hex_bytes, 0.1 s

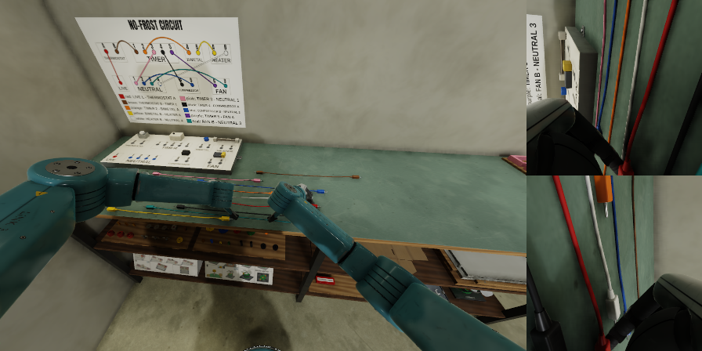R 180 509 409, 68 73 -4, 5 0 100, 0, tips 15 38 124, 15 59 126, 6 44 67. L -229 509 436, -68 73 5, -7 0 -100, 0, tips 15 -37 124, 16 -59 125, 7 -44 65. Base. Camera 524, 0 66 75, 100 0 0

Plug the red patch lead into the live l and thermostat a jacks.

7677E37BE80C8E780EFFF8008008008008008008008017F180E7F673B8048E87FFFFB7FD81C80A8007E480C800800800800800800
